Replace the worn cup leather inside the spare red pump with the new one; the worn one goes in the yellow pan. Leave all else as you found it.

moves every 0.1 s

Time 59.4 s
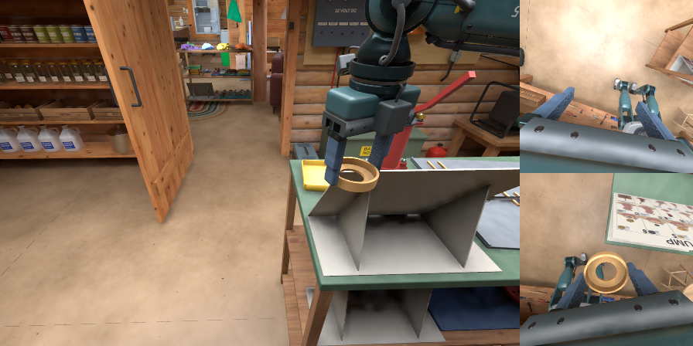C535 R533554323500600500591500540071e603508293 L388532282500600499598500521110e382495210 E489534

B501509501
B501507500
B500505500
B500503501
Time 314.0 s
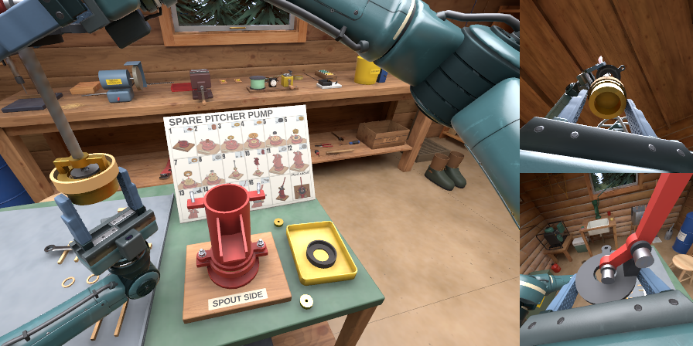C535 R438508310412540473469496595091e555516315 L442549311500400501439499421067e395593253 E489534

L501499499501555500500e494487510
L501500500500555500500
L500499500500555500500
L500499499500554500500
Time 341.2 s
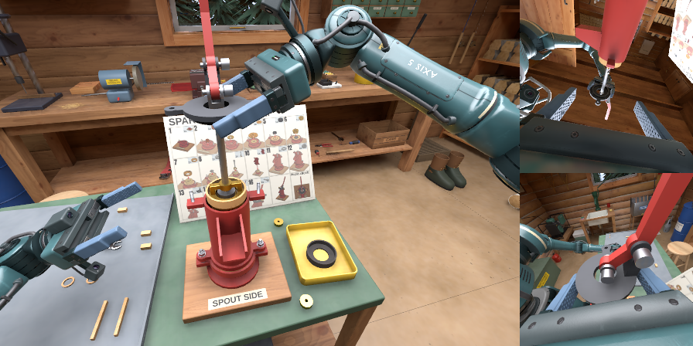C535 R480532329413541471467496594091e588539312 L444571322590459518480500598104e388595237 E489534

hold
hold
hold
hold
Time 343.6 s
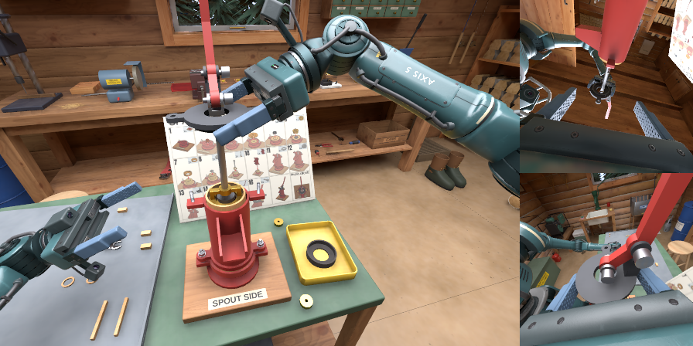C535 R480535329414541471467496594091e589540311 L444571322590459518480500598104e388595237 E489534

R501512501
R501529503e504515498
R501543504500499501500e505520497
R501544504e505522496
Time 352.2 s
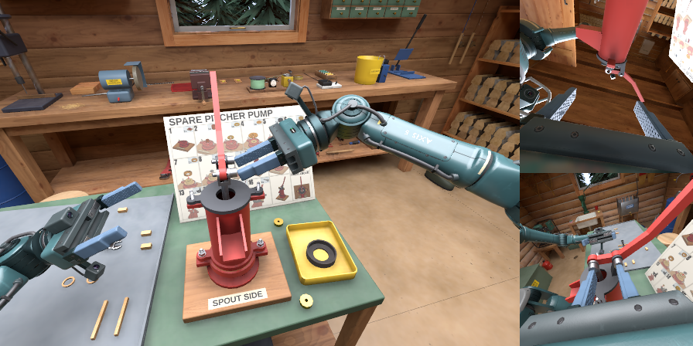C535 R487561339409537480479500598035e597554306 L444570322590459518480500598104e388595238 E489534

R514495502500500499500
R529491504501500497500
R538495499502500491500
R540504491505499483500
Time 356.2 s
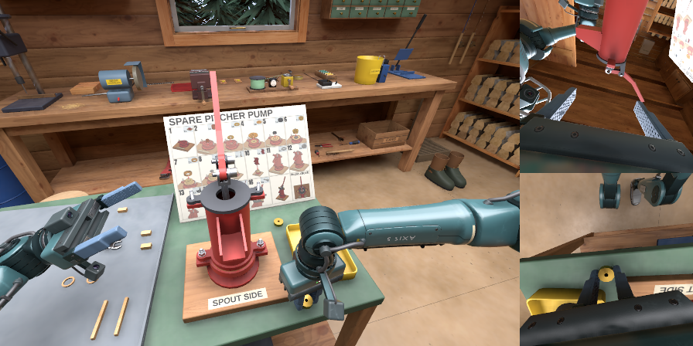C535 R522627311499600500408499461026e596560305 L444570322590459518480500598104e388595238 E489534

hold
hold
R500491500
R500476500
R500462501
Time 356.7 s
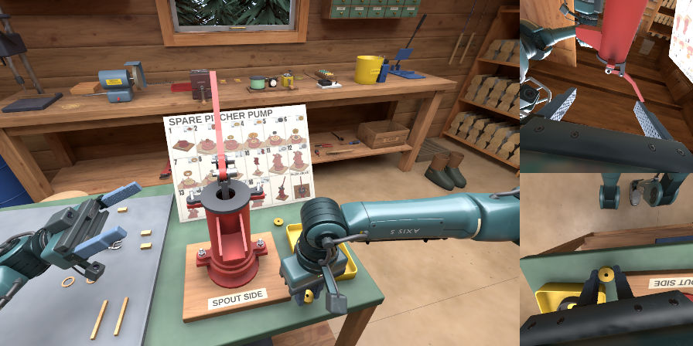C535 R522621311499600500408499461026e597558305 L444570322590459518480500598104e388595238 E489534

R500454503500498499500
R500450506500496499500
R500449509500495500500
R500450511500495500500e499475503
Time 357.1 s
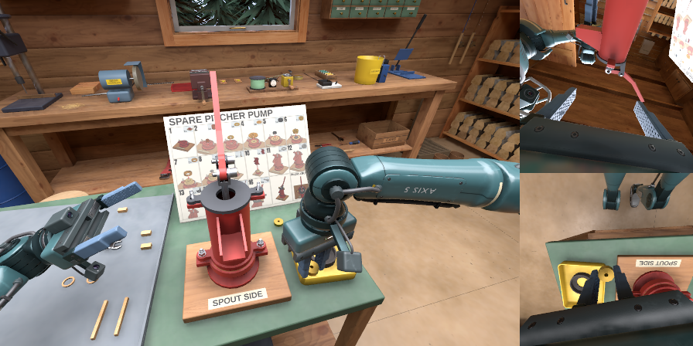C535 R522599314499600500410500456026e597549307 L444570322590459518480500598104e388595238 E489534

R500450511499495500500e497474504
R500450512499494500500
R500450512500494500500
R499450512500495500500
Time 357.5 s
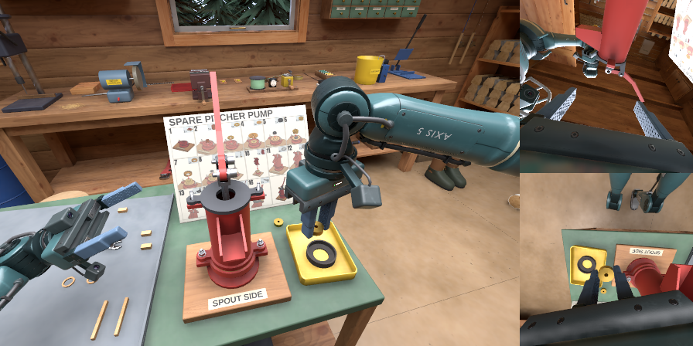C535 R522578319499600500414499448026e595539308 L444571322590459518480500598104e388595237 E489534

R498451511500495499500e492466501
R491453512500494499500e488457500
R481456512500494500500e478457502
R469465510500495500500e469465506
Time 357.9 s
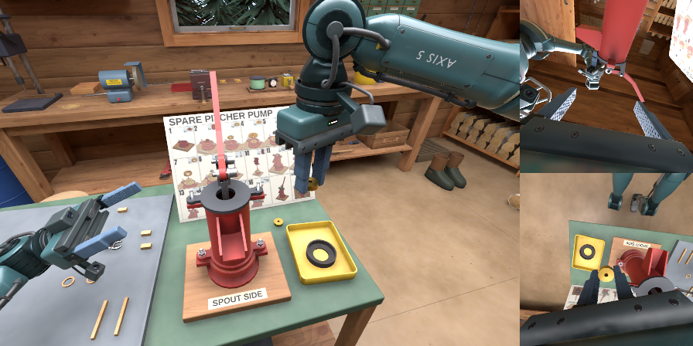C535 R516558325500600499419499441026e589523309 L444570322590459518480500598104e388595238 E489534

R459478508500495500500e460476510
R452489506500495500500
R449496505501495500500
R448499504501495501500
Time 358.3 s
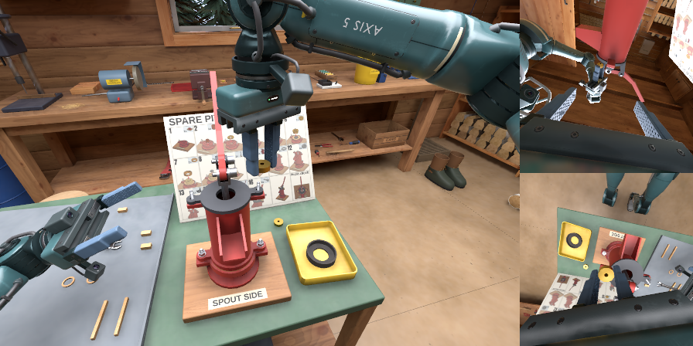C535 R495554327500600500424500435026e570516313 L444570322590459518480500598104e388595237 E489534

R449500504500494501500
R449501504500495501500
R448501504501496501500
R456503503501497500500
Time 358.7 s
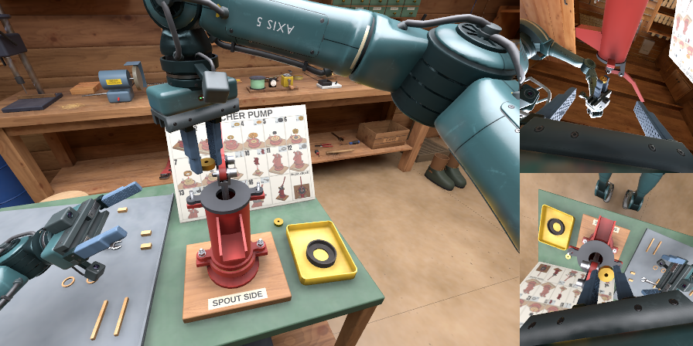C535 R476554328500600499428499431026e548515314 L444570322590459518480500598104e388595237 E489534

R470509502e471501497
R483511502e486502498
R494506501500500501500
hold
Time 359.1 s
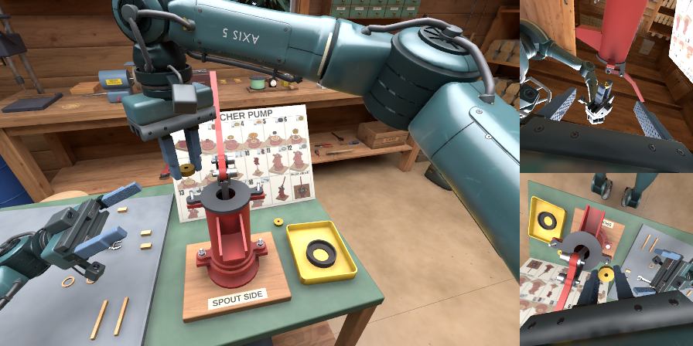C535 R467557328500600500429500430026e540516313 L444570322590459518480500598104e388595237 E489534

hold
R500500500
hold
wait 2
R500509500
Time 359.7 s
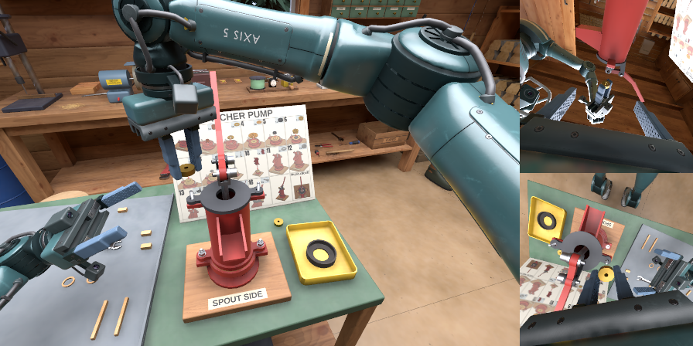C535 R467557328500600500429500430026e540516314 L444570322590459518480500598104e388595238 E489534

R499517500
R499518501
R499514501
R500508500
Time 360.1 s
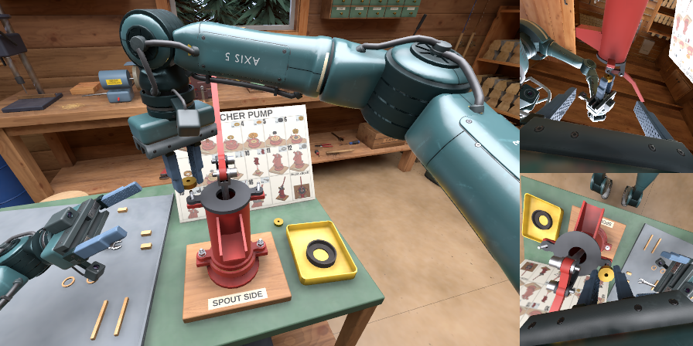C535 R467564328500600500429500430026e540519315 L444570322590459518480500598104e388595238 E489534

R500503499
hold
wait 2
R500500501
R500501501
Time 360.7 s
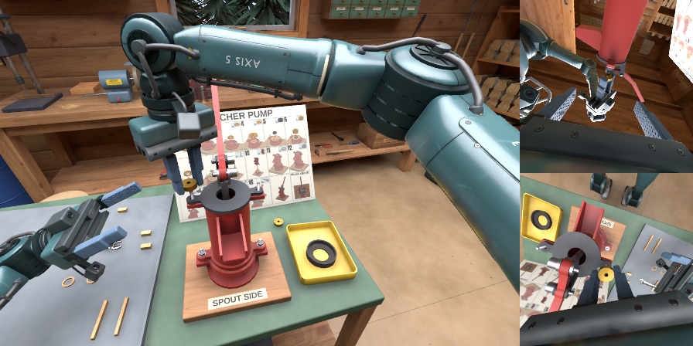C535 R467564328500600500429500430026e540520315 L444570322590459518480500598104e388595238 E489534

R500503501
R500504500
R500504500
R500505500
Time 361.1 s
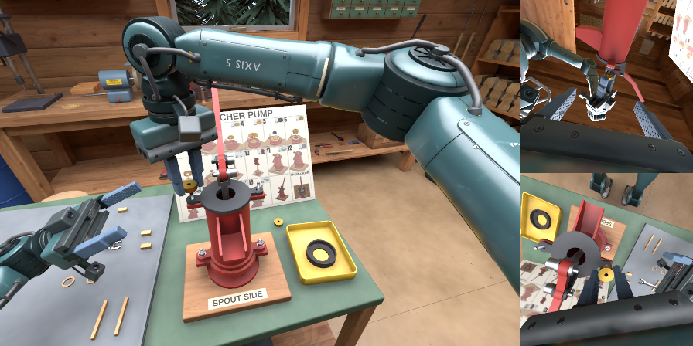C535 R467566329500600500429500430026e541520315 L444570322590459518480500598104e388595238 E489534

R500507500
R500500500
hold
hold
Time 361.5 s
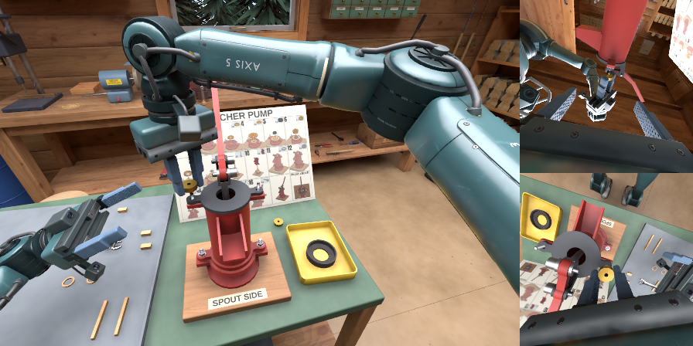C535 R467565328500600500429500430026e541520315 L444570322590459518480500598104e388595237 E489534

hold
hold
hold
hold
R500501500
hold
R500502500
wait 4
R501502500
R500502499
R499501499
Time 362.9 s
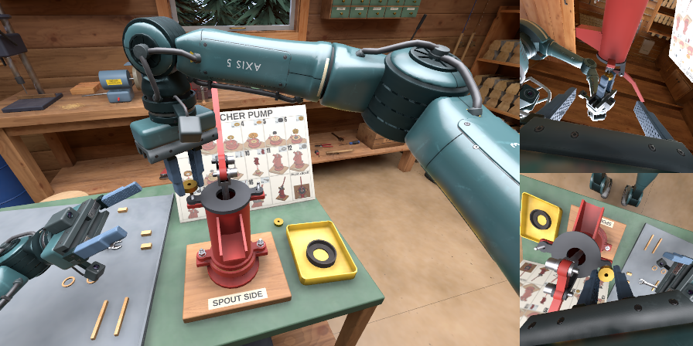C535 R467565328500600500429500430026e541520315 L444570322590459518480500598104e388595238 E489534

R499501500
R499502501
R500502502
hold
R501501502
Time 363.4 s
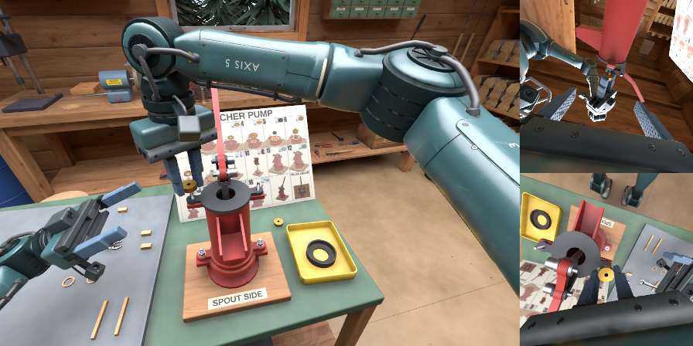C535 R467566329500600500429500430026e540520315 L444570322590459518480500598104e388595238 E489534

R502501502
R502502501
R502502500
R502502498
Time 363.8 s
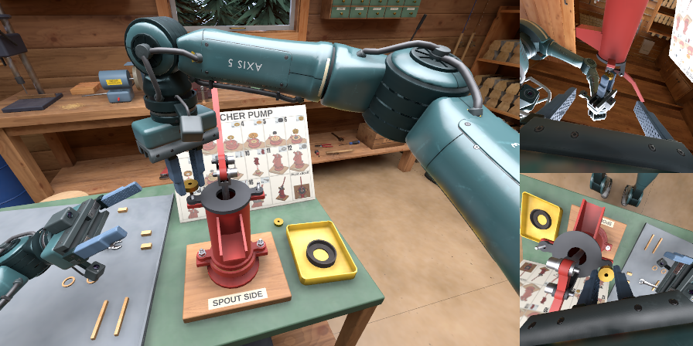C535 R467565329499600500429499430026e541520315 L444570322590459518480500598104e388595238 E489534

R501501497
R499502498
R498501498
R499500499
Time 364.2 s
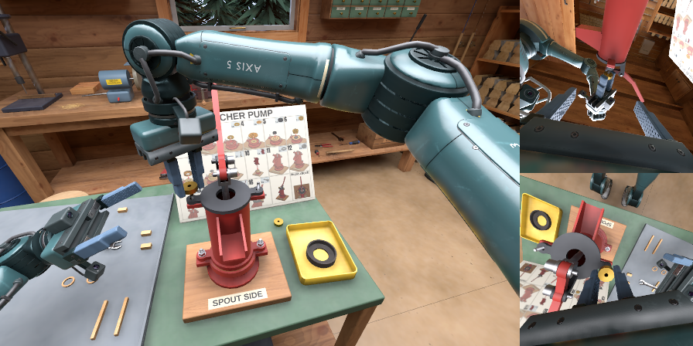C535 R467566328500600500429500430026e541520315 L444570322590459518480500598104e388595237 E489534

R501500500
R501501500
R500502500
R500502500
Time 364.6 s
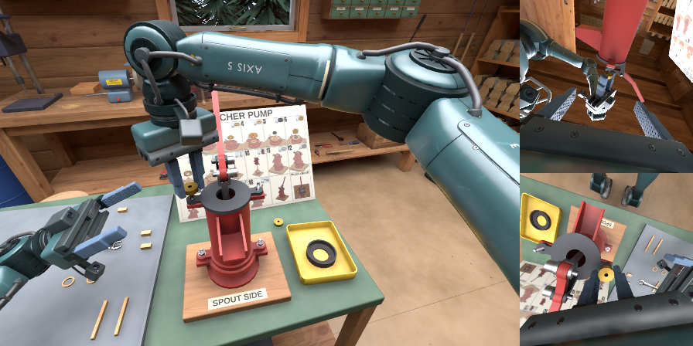C535 R467566328500600500429500430026e541521315 L444570322590459518480500598104e388595238 E489534

R500502500
R500502500
R500502500
R500502500
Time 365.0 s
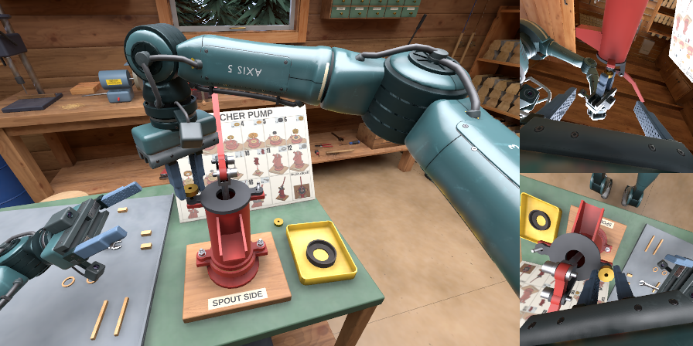C535 R467567328500600500429500430026e541521315 L444570322590459518480500598104e388595238 E489534

R500502500
R500502500
R500502500
R500502500
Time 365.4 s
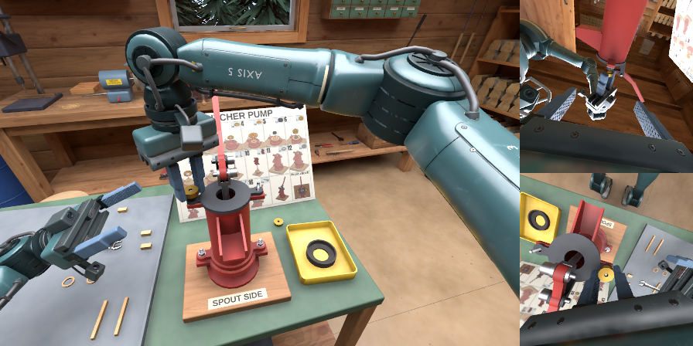C535 R467568328500600500429500430026e541522316 L444570322590459518480500598104e388595238 E489534

hold
R500501500
R500501500
R500502500
R500503500
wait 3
R500502500
hold
